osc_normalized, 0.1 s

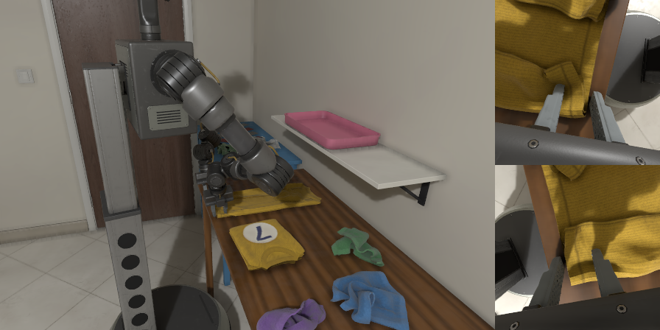R 251 -30 17, 14 27 -95, 98 -16 10, 36. L 269 103 17, 5 -31 -95, -98 16 -10, 33. Base. Camera -160 -1109 699, 41 83 -38, 90 -44 1

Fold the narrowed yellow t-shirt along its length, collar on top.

[0.004, 0.000, -0.001, 0.000, 0.000, 0.000, 0.37, 0.008, -0.001, 0.003, 0.004, -0.006, -0.001, 0.45, 0.000, 0.000, 0.000]
